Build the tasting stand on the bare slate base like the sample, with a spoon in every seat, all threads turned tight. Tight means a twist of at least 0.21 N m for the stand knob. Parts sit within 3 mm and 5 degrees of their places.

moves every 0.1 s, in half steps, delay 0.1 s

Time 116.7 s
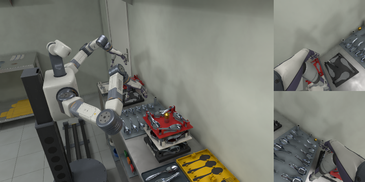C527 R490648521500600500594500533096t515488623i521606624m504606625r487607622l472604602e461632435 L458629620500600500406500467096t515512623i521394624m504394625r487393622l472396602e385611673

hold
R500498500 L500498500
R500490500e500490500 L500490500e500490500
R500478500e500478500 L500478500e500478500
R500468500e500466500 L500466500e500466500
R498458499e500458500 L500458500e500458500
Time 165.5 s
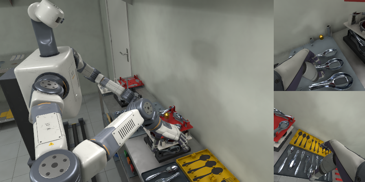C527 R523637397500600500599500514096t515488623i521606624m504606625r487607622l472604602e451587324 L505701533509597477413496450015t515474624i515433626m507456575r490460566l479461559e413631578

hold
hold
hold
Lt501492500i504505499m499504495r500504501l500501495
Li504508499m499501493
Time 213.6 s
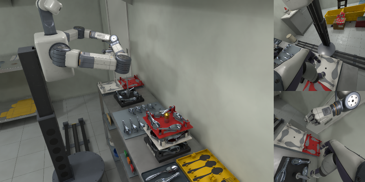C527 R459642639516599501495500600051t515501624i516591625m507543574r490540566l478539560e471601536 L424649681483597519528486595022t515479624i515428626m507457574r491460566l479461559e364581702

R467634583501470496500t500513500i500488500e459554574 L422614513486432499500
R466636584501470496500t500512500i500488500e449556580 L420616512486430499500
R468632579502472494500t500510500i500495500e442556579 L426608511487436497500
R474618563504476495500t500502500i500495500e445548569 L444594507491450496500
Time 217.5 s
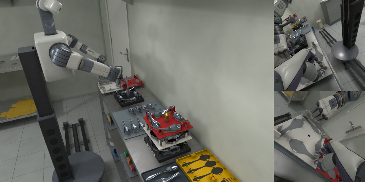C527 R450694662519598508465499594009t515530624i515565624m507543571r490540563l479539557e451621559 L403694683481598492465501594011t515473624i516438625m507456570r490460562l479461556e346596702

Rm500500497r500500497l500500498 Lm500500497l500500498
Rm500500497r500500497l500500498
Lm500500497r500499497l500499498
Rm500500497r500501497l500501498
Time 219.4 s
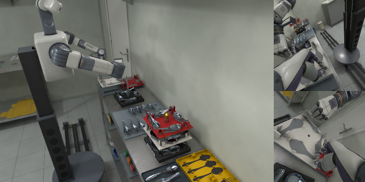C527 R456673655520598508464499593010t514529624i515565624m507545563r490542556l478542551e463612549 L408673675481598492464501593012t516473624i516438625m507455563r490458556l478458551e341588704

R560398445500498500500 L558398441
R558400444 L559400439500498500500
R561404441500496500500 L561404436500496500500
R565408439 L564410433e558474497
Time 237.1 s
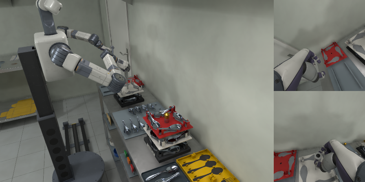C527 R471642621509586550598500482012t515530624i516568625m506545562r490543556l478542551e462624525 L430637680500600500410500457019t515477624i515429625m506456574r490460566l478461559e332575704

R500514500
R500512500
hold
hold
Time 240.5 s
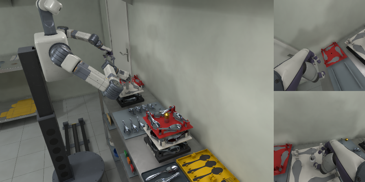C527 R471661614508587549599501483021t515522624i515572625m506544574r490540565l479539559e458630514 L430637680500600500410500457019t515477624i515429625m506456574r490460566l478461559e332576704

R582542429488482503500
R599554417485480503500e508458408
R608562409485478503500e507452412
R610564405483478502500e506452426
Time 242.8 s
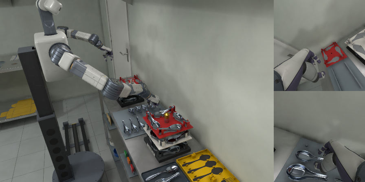C527 R520699570491597523598504520016t515526624i515570625m506544574r490540566l478539560e461617489 L430637680500600500410500457019t515477624i515429625m506456574r490460566l478461559e332576704

R498526499t501511498i502488498m500500498r500500498l501500498
R500514500t500503500i500496500m500499500r500501500l501500500
R500506500t501513497i501487497m500500498r500501498l500500498
R500502500t500494501i499505501m500500501r500500501l500500501
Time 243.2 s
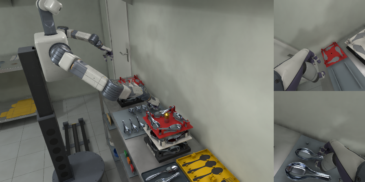C527 R520703570491597523598504520005t515532623i516562624m507543573r490541565l479539559e461619490 L430637680500600500410500457019t515477624i515429625m506456574r490460566l478461559e332576704

hold
hold
hold
Rt501507500i504493500m499499493r500496501l500499495
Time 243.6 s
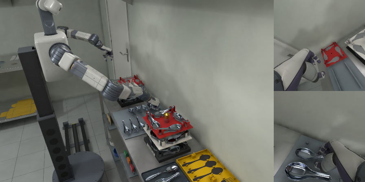C527 R520703570491597523598504520014t515526624i515567625m507544574r490540566l479539560e460619490 L430637680500600500410500457019t515477624i515429625m506456574r490460566l478461559e332576704

Ri504493500
Rt500506500m499498494r500497502
Ri503498500m500497495r500498503
Rr500498503l501500499
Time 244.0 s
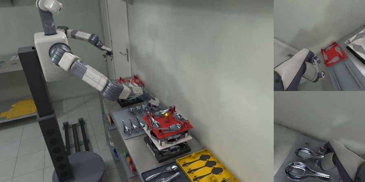C527 R520703570491597523598504520003t516533624i519560625m506542567r490536567l479538555e461619490 L430637680500600500410500457019t515477624i515429625m506456574r490460566l478461559e332576704

Rr500498503
Rr500498503
Rr500498503
Rr500498503
Rr501498503
Rr501498503
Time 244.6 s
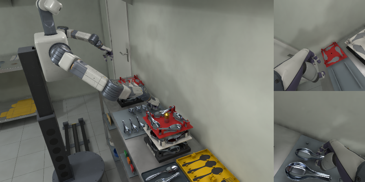C527 R520703570491597523598504520001t516533624i521560625m506540564r491532575l480538554e461619490 L430637680500600500410500457019t515477624i515429625m506456574r490460566l478461559e332576704

Rr500499504
hold
R500490500
R500474500
R492448507
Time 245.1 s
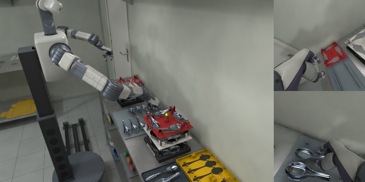C527 R520702570491597523598504520002t516533624i521560625m506540564r491531578l480538554e461618490 L430637680500600500410500457019t515477624i515429625m506456574r490460566l478461559e332576704

R474422518
R451406531e507466475
R429402544e507468480
R410408549
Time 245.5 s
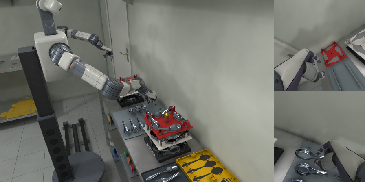C527 R514687573492597523598504520002t516533624i521560625m506540564r491531578l480538554e461614486 L430637680500600500410500457019t515477624i515429625m506456574r490460566l478461559e332576704

R398420545
R392434543
R389450543
R387468552499496502500e506518535
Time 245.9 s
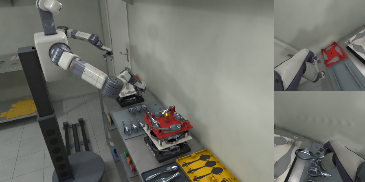C527 R494672582492597523598503520002t516533624i521560625m506540564r491531578l480538554e462611484 L430637680500600500410500457019t515477624i515429625m506456574r490460566l478461559e332575704

R383484564e509528554
R383494574500494500500e505538572
R387500575500494500500e502544580
R407510565e497542573
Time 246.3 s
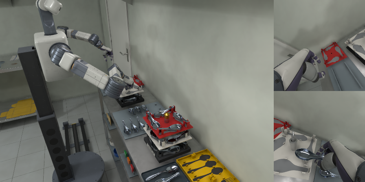C527 R472669595491597522597503522002t516533624i521560625m506540564r491531578l480538554e463616493 L430637680500600500410500457019t515477624i515429625m506456574r490460566l478461559e332575704

R431526548
R458536528502498501500
R480540513
R495530504
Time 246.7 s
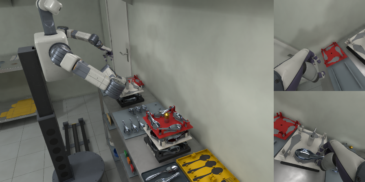C527 R459674603491597522597504524002t516533624i521560625m506540564r491531578l480538554e461624505 L430637680500600500410500457019t515477624i515429625m506456574r490460566l478461559e332575704

R500516500
hold
hold
hold
hold
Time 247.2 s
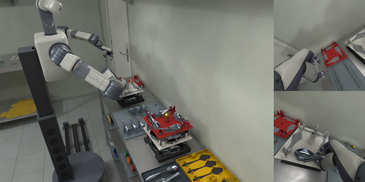C527 R459677603490597523597504524002t516533624i521560625m506540564r491531578l480538554e460626505 L430637680500600500410500457019t515477624i515429625m506456574r490460566l478461559e332575704

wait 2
R500506500497498500500
R501512498497496500500
R501514498
R501514498500498500500
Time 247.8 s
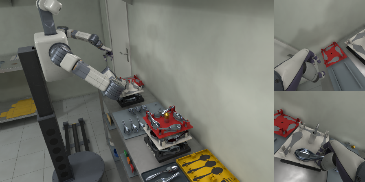C527 R459678603490597521597504526002t516533624i521560625m506540564r491531578l480538554e460626505 L430637680500600500410500457019t515477624i515429625m506456574r490460566l478461559e332576704

hold
R500506500
hold
hold
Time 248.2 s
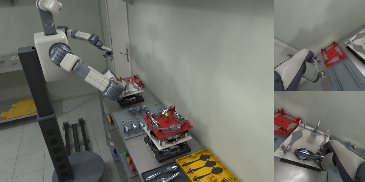C527 R459680603490597521596504526002t516533624i521560625m506540564r491531578l480538554e460626505 L430637680500600500410500457019t515477624i515429625m506456574r490460566l478461559e332576704

hold
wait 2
Rt500493500i495507500m500502509r500508490l500500504
hold
R500498500i496506500l500501504
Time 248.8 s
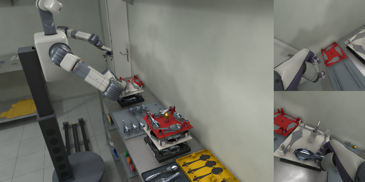C527 R459680603490597521596504526006t515530624i519563625m506541568r491535572l480538556e460627505 L430637680500600500410500457019t515477624i515429625m506456574r490460566l478461559e332575704

R500492500i497502500m500502504l499501502
R500478500i499501500m500501501r500501499
R503462500i499500500m500501501l500500501e513480500
R512450494m500501501e518472493
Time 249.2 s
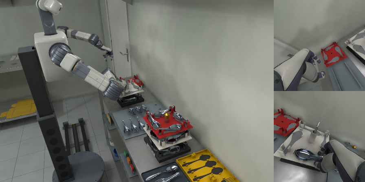C527 R459677603490597521596504526013t515527624i516568625m506543573r491539568l479539559e460625505 L430637680500600500410500457019t515477624i515429625m506456574r490460566l478461559e332575704

R528446486r499501499e519466482
R555462471e515464461
R580482455e509460442
R602510432500504500500e500464424
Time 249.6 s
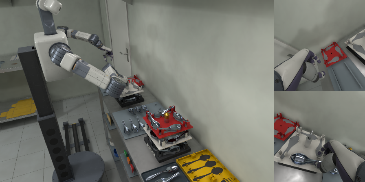C527 R464669601490597522596504526014t515526624i516568625m506543574r490540567l479539559e463620501 L430637680500600500410500457019t515477624i515429625m506456574r490460566l478461559e332575704

R611528414500508500500e490468417
R614548403500510500500e482472418
R611560401500508500500e479476429
R604568403500506500500e479482441
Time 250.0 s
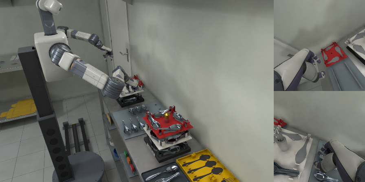C527 R485673586491597522597504523014t515526624i516568625m506543574r490540567l479539559e462613487 L430637680500600500410500457019t515477624i515429625m506456574r490460566l478461559e332575704

R595566412
R577564428501504498500
R554560448
R530552470
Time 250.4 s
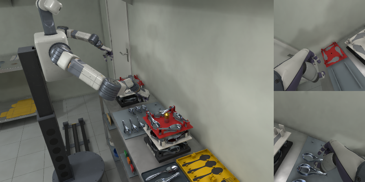C527 R505688567491597522598504519014t515526624i516568625m506543574r490540567l479539559e458612478 L430637680500600500410500457019t515477624i515429625m506456574r490460566l478461559e332575704

R513538490
R501524498
hold
hold
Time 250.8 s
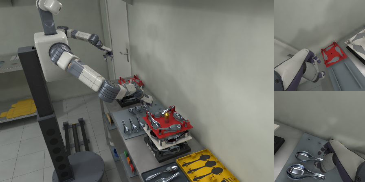C527 R508695565492597522598504519014t515526624i516568625m506543574r490540567l479539559e457614478 L430637680500600500410500457019t515477624i515429625m506456574r490460566l478461559e332575704

hold
hold
R502516501
R500530503
R499540502499498502500
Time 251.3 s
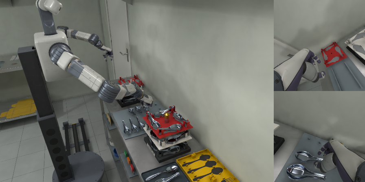C527 R508695565492597523598504519014t515526624i516568625m506543574r490540567l479539559e457614479 L430637680500600500410500457019t515477624i515429625m506456574r490460566l478461559e332575704

R500534500
R500524500
R500516500
hold
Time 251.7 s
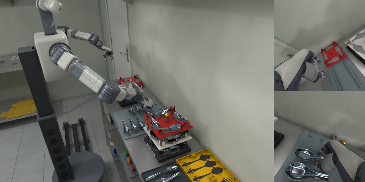C527 R508702565491597522598505520014t515526624i516568625m506543574r490540567l479539559e457618481 L430637680500600500410500457019t515477624i515429625m506456574r490460566l478461559e332575704

hold
hold
Rt500506500i503494500m499497495r501496501l500499495
Rt500508500i504492500m499499493
Rm500499493
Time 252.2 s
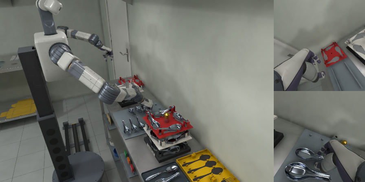C527 R508703565491597522598505520009t516529624i517565626m506542572r490538567l479538557e456618481 L430637680500600500410500457019t515477624i515429625m506456574r490460566l478461559e332575704

Ri503497500m500499494r500497503
Ri502499500
Rr500498503
Rr500498503
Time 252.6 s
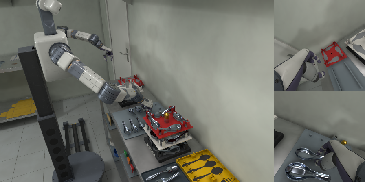C527 R508703565491597522598505520001t516534624i521560626m505541564r491534570l479538555e456618481 L430637680500600500410500457019t515477624i515429625m506456574r490460566l478461559e332575704

Rr500498503
Rr500498503
Rr500498504
Rr500499504
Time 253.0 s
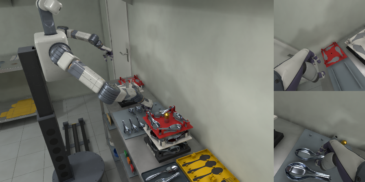C527 R508703565491597522598505520001t515534624i521560626m505541564r491532574l479538555e456618481 L430637680500600500410500457019t515477624i515429625m506456574r490460566l478461559e332575704

hold
hold
R500482500e506486495
R500462503500496500500e510474487
R499438512500484500500e515460484
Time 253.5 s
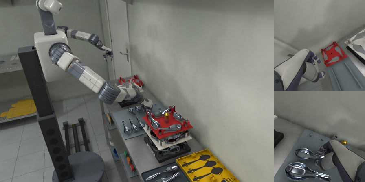C527 R508702565491597522598505520001t515534624i521560626m505541564r491531578l479538555e457618481 L430637680500600500410500457019t515477624i515429625m506456574r490460566l478461559e332575704

R495430524500466500500e519452489
R491426538500446500500e527442498
R488432549500432500500e534438511
R486438557500428500500
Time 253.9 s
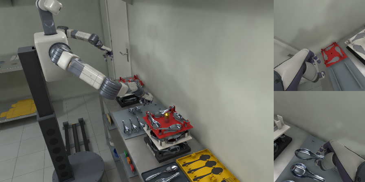C527 R506689569487597520592504539001t515534624i521560626m505541564r491531578l479538555e460609479 L430637680500600500410500457019t515477624i515429625m506456574r490460566l478461559e332575704

R487440563502426501500
R484446573500424500500
R482446587500420500500
R470454598500416500500
